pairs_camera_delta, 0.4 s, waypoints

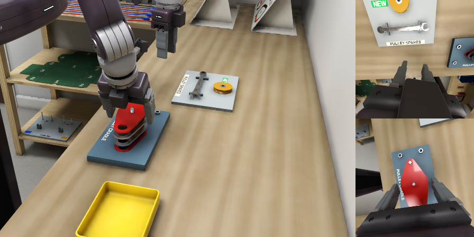R -107 -12 867, 4 58 81, 97 16 -16, 84. L -31 -189 1068, -5 85 52, -45 45 -77, 40. Base. Camera 517, 4 -85 -52

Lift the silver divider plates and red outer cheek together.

R: position x=-2 y=+31 z=+19 rotation rx=-0.1 ry=+0.1 rz=-0.1 | L: position x=+0 y=+0 z=+0 | base forward=+0 left=+0 turn_left=+0.0
